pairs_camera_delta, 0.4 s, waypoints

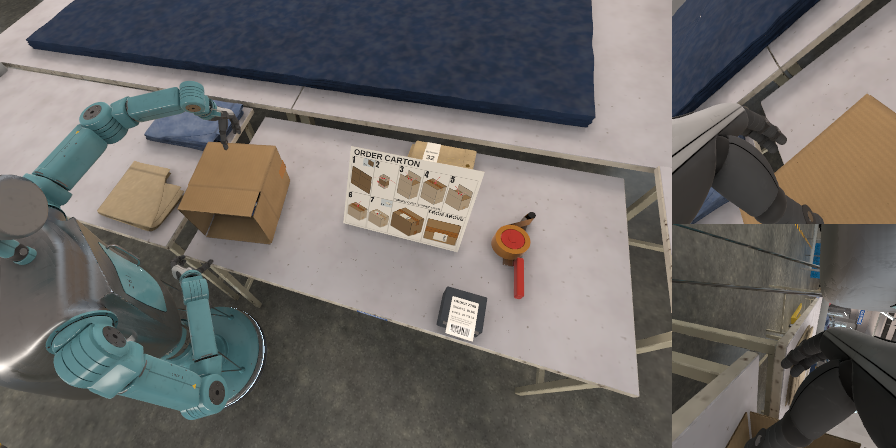R -490 132 1159, 12 -38 92, -99 -5 11, 85, tips 15 -3 125, 21 96 125, 4 96 125. L -364 -299 1152, 6 70 72, -19 71 -68, 84, tips 15 3 125, 21 -97 125, 4 -96 125. Base. Camera 1850, -11 -49 -87

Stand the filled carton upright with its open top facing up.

R: position x=+0 y=+0 z=+0 grip=-1 thumb thumb_x=+0 thumb_y=+1 thumb_z=+0 index index_x=+0 index_y=+0 index_z=+0 middle middle_x=+0 middle_y=+0 middle_z=+0 | L: position x=+0 y=+0 z=+0 grip=-1 thumb thumb_x=+0 thumb_y=+0 thumb_z=+0 index index_x=+0 index_y=+0 index_z=+0 middle middle_x=+0 middle_y=+0 middle_z=+0 | base forward=+11 left=-37 turn_left=+4.5
